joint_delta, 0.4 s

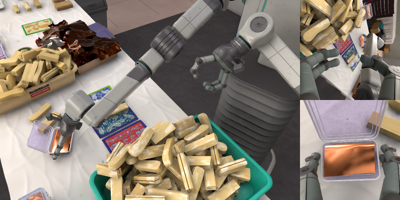R joints 63 15 -27 16 6 -52 144, 759 -542 824, 34 -39 -86, -76 -65 0, 126, tips 0 -76 145, 12 74 147, -12 74 146. L joints 65 11 -83 128 21 -95 -126, 422 -148 1106, 63 -38 -67, 40 -58 71, 40, tips 0 29 130, 12 -28 131, -12 -28 131. Torso joints 312. Camera 986 81 1641, -55 -42 -72, -61 79 1

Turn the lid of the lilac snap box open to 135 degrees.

R518474615461393515478500t500500500i500500500m500500500 L500500499500499501500499t500501500i500500500m500499500
